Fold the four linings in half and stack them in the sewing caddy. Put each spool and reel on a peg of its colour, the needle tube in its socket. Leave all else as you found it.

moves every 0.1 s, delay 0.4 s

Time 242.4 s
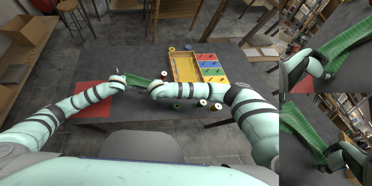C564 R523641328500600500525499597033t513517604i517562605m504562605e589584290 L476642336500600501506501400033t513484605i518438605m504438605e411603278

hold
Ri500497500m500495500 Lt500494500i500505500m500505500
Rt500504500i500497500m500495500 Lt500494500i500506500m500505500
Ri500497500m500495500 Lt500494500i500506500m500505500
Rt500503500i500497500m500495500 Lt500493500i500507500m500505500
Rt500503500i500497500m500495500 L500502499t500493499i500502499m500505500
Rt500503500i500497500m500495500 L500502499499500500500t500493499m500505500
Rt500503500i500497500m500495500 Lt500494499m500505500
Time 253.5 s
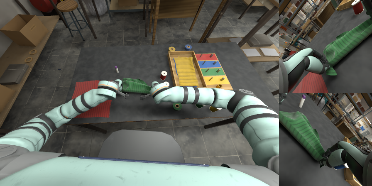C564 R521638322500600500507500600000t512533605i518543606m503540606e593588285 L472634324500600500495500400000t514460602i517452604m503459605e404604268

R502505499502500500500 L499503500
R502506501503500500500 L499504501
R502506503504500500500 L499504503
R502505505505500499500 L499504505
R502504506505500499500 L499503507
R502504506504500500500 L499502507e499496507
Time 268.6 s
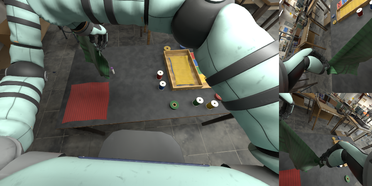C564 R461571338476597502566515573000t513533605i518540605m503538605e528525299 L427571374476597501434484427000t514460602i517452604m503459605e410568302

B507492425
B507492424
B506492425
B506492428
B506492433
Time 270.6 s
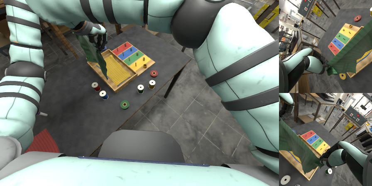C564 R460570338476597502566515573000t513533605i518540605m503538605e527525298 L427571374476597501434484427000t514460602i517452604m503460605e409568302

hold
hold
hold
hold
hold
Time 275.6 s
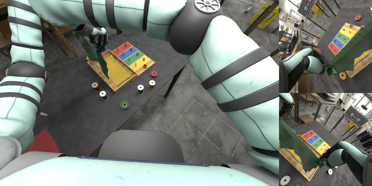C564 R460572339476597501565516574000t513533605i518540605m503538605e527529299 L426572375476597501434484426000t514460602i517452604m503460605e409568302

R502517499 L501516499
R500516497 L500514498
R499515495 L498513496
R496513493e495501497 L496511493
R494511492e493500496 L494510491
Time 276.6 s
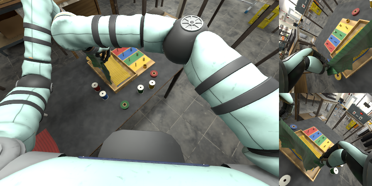C564 R458588338476597501565515574000t513533605i518540605m503538605e526536299 L424588373476597501434484426000t514460602i517452604m503460605e408578296

R509509505e503498502 L508507505
R511508507e505496502 L510507508
R513510509e506497503 L512508510
R514511510e507500503 L513509510
R514512510 L513511510
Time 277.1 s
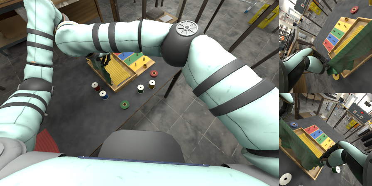C564 R458593338476597501566515574000t513533605i518540605m503538605e525539299 L424593373476597501434484426000t514460602i517452604m503460605e408581295

R514512510 L513511510
R513513510 L513512510
R512511508 L511509509
R509508505 L508506506
R506505503 L505502502
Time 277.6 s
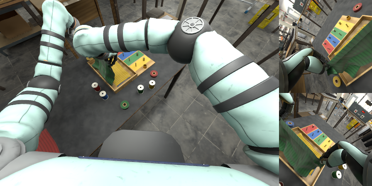C564 R464599344476597501566516574000t513533605i518540605m503538605e529538301 L430600379476597500434484426000t514460602i517451604m503460605e413581297

L502499500
hold
hold
hold
hold
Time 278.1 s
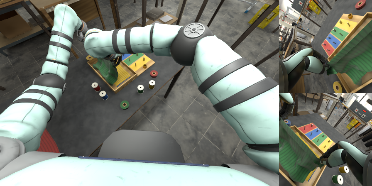C564 R468604347476597501566516574000t513533605i518540605m503538605e532541302 L434604383476597500434484426000t514460602i517451604m503460605e417581299

hold
R503497499 L502495500
R505494501 L504493501
R506491503 L506490503
R508489505 L507487505
R510488506 L508485507
R510488506 L509486507
R510488507 L509487507
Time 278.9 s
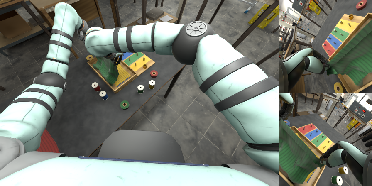C564 R470602348476597501566515574000t513533605i518540605m503538605e533541302 L436603384476597501434484426000t514460602i517451604m503460605e418580300

R510489507 L509488506
R508492504 L507491504
R507495503 L505493503
hold
hold
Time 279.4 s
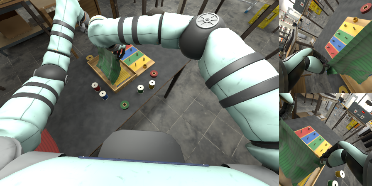C564 R474596353476597501566516574000t513533605i518540605m503538605e536537304 L440597388476597500434484426000t514460602i517451604m503460605e422575304

hold
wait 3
L501497498
R500499497 L498494496
R498498495 L495489494
R496497493 L492485490
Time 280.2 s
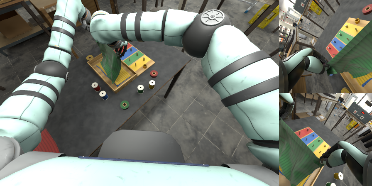C564 R475595354476597501566516574000t513533605i518540605m503538605e538536304 L441595390476597501434484426000t514460602i517451604m503460605e424572306

R494496491 L489484486
R492495490 L485484483
R491495489 L483486482e489506494
R491496490 L483490482
R492497491 L485495482
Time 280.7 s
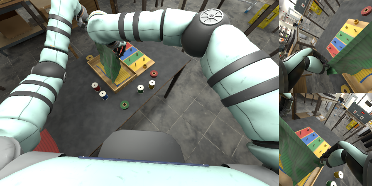C564 R474594352476597501566516574000t513533605i518540605m503538605e537536304 L439591387476597501434484426000t514460602i517451604m503460605e422572305

R494497492 L487498485
R496498493 L490499488
R498498495 L493500491
R499498497 L496501494
R500499498 L498500496
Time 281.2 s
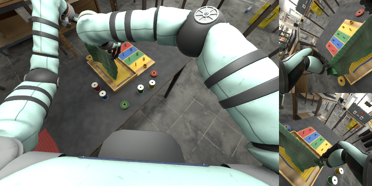C564 R468592348476597501566515574000t513533605i518540605m503537605e533534302 L430586378476597501434485426000t514460602i517451604m503460605e415576301

hold
hold
hold
hold
hold
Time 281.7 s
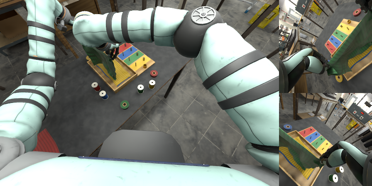C564 R467592346476597501565515574000t513533605i518540605m503538605e531534302 L427587375476597501434484426000t514460602i517451604m503460605e411578298

hold
hold
hold
hold
hold
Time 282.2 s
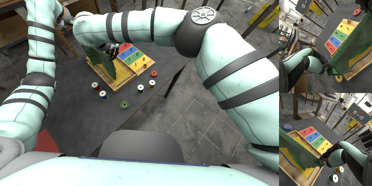C564 R467592346476597501565515574000t513533605i518540605m503538605e531534302 L427587375476597501435484426000t514460602i517451604m503460605e411578298

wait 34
R500495497 L500498498
R499492495 L499498498
R496490491 L498498497
R492489489 L497498496
R490491486 L497498496
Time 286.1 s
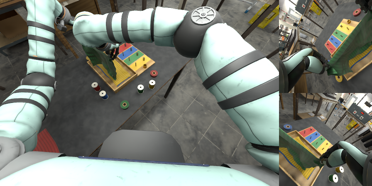C564 R467592346476597501565515574000t513533605i518540605m503538605e531534302 L427587375476597501434484426000t514460602i517451604m503460605e411578298

R489494485 L498499497
R490497487 L499500497
R492499490 L499499497
R495500492e495508498 L500499498
R499500495e498512501
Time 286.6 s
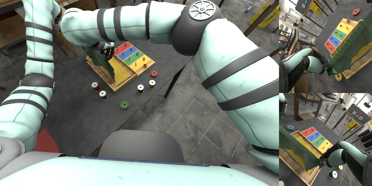C564 R462587341476597501565515574000t513533605i518540605m503538605e529531300 L425587374476597501435484426000t514460602i517451604m503460605e410578297

R500500497e499507500
hold
hold
hold
L501498499
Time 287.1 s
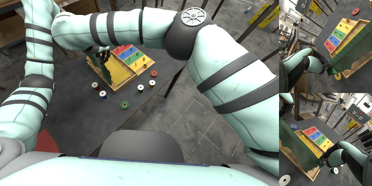C564 R459588338476597501566515574000t513533605i518540605m503538605e525533299 L425588374476597501435484426000t514460602i517451604m503460605e410579297

hold
hold
hold
hold
hold
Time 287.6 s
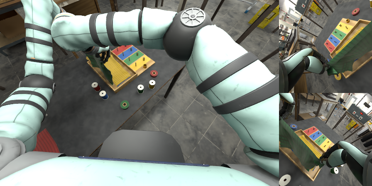C564 R459588338476597501566515574000t513533605i518540605m503538605e525533299 L425588374476597501435484426000t514460602i517451604m503460605e410579297

hold
hold
hold
hold
hold
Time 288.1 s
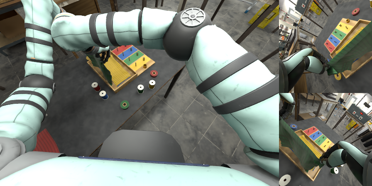C564 R459588338476597501566515574000t513533605i518540605m503538605e525533299 L425588374476597501435484426000t514460602i517451604m503460605e410579297

hold
hold
hold
hold
hold
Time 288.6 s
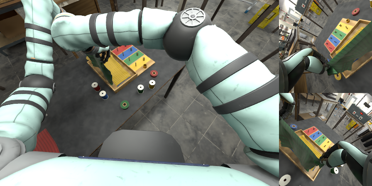C564 R459588338476597501566515574000t513533605i518540605m503538605e525533299 L425588374476597501435484426000t514460602i517451604m503460605e410579297

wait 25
R503500499 L501500499
R504503500e500500500 L502502500
R505504501e501499500 L504503502
R507504503e503499501 L506504504
R509505505 L508505506
R511505507 L510504508
R513505509 L512504509
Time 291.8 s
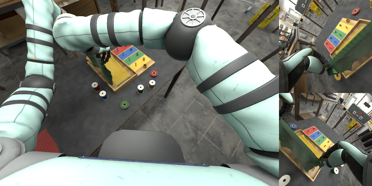C564 R459589338476597501566515574000t513533605i518540605m503538605e525533299 L425589374476597501435484426000t514460602i517451604m503460605e410580297

R513505509 L512505509
R513506509 L512505510
R513507509 L512505509
R512507508 L511507509
R511508508 L510508509
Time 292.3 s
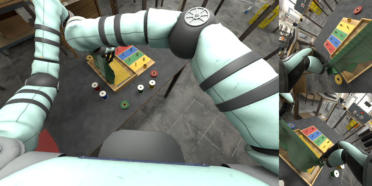C564 R463592342476597501565515574000t513533605i518540605m503538605e529534300 L429593378476597500434484426000t514460602i517451604m503460605e414579299

R511509508 L510508508
R511509507 L510509507
R509508505 L508507505
R507505503 L506504503
L503501501
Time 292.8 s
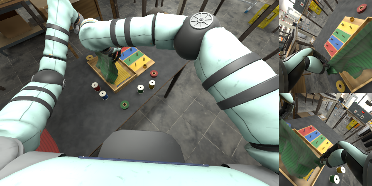C564 R469597348476597501565516574000t513533605i518540605m503537605e533537302 L435597384476597500435484426000t514460602i517451604m503460605e419578302

R503500499
hold
hold
hold
hold
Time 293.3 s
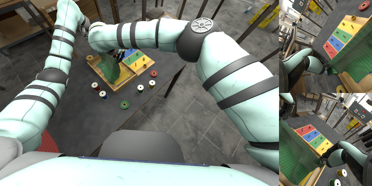C564 R472601351476597501565515574000t513533605i518540605m503538605e535539303 L438601386476597500435484426000t514460602i517451604m503460605e422578303

R505501501 L503501501
R508505504 L505504503
R511509507 L507508505
R513511509 L509511507
R514513510 L511512509
R514514510 L512513510
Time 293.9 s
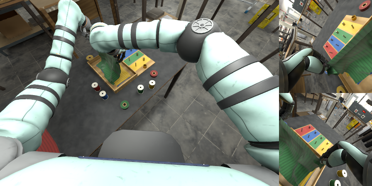C564 R473602352476597501566515574000t513533605i518540605m503537605e535540303 L439602387476597501434484426000t514460602i517451604m503460605e422578303

R513514509 L512514509
R512514508 L511513509
R511514507 L510512508
R510513506 L509511506
R508510504 L507509504
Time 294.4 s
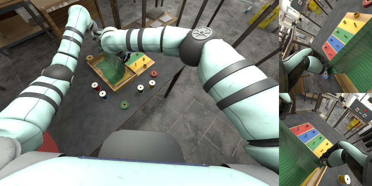C564 R478608357476597501566516574000t513533605i518540605m503537605e538545304 L443609392476597500435484426000t514460602i517451604m503460605e427576305

R505507501 L505506502
R501504497 L501503499
R498501494 L498500495
R494498490 L494497491
R490497487 L491496489
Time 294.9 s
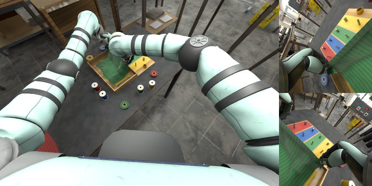C564 R483616361476597501566516574000t513533605i518540605m503537605e540550304 L448617396476597500435484426000t514460602i517451604m503460605e433572308

R489498486499500501500 L489497487500500501500
R489500487 L488500487499500501500
R491502488498499501500 L489502488498500501500
R494503490498500502500 L492502490498500502500
R497501494 L496500494
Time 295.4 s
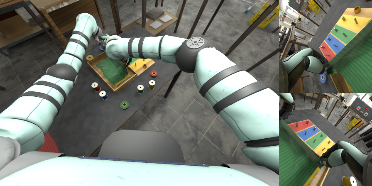C564 R479617358476597501566516574000t513533605i518540605m503537605e538551304 L445617394475597501435484426000t514460602i517451604m503460605e431576306

hold
hold
hold
R498500495499499501500 L498499497499500501500
R494502492497499503500 L494501494497500503500
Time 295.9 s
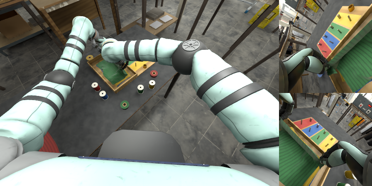C564 R475618354473596499565519573000t513534605i518540605m503538605e535552303 L441619389473596498435481427000t514460602i517451604m503460605e426580303

R491504490496500504500 L492503492496500504500
R490505489496500505500 L491504491496500505500
R490507488495500506500 L490506491495500506500
R489509488494500507500 L491508492494500506500
R489511489494500507500i495476485 L491509492494500507500
R491512490494500507500 L492511491494500507500
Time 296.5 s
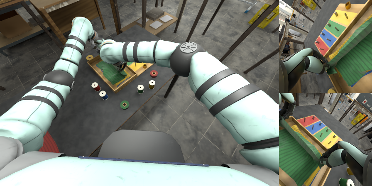C564 R471620351469595494564525572000t513534605i518540605m503538605e534553302 L438620387469595494436475428000t514460602i517451604m503460605e426580303

R492513490493499507500 L492512492493500507500
R493513491493499507500 L493511493493500507500
R495512493494500507500 L495511494494500507500
R496511494494500507500 L496510495495500507500
R498511494495500505500 L497509495495500505500
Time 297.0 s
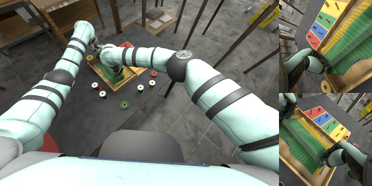C564 R465626346458589484560541569000t513534605i519540605m503538605e533558301 L432627383458589484440459431000t514459602i517451605m503460605e426580303

R499509495497500504500 L498507496496500504500
R500506497 L499504497
R502503499 L500502498
R502501498
hold
